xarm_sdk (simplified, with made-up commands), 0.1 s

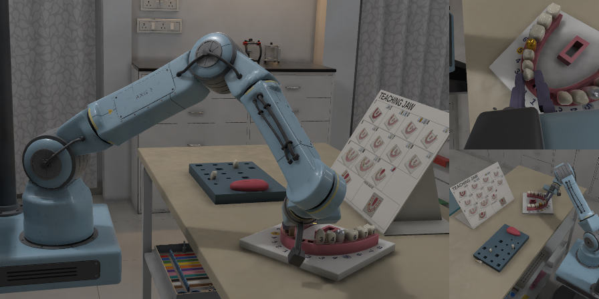R 494 -251 69, 9 79 -61, 100 -10 2, 15. Base. Camera 41 -1372 494, 26 94 -23, 96 -26 3
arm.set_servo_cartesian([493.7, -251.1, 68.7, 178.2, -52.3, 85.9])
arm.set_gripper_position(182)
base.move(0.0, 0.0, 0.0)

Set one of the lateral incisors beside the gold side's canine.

arm.set_servo_cartesian([493.7, -251.1, 63.7, 178.3, -52.3, 85.9])
arm.set_gripper_position(128)
